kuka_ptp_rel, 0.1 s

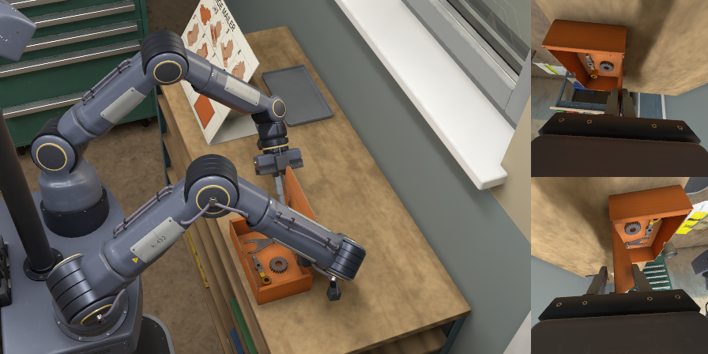R joints -17 55 -47 76 61 83 50, 558 -143 968, -3 70 -71, -100 -1 3, 44. L joints -21 55 -27 80 56 62 62, 556 10 949, -1 -71 -71, 100 1 -2, 6. Torso joints 542. Base. Camera 159 -958 2210, 22 63 -75, 95 -30 3

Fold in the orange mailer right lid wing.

R: PTP_REL {A1 0.16, A2 -0.10, A3 -0.07, A4 -0.25, A5 -0.14, A6 0.28, A7 0.11}
R: GRIP(45.1)
L: GRIP(0.5)
